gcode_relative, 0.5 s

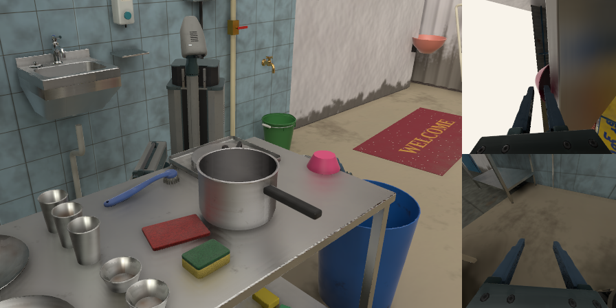R 483 -346 473, 2 -79 -62, -96 16 -24, 60. L 504 554 813, 41 -41 82, 58 -58 -58, 20. Camera 1864 273 1455, -91 -5 -41, -5 100 0

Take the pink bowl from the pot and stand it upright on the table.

T2 G91 G1 X6.8 Y-6.8 Z16.2 A-5.4 B-5.0 C0.2 S20.0
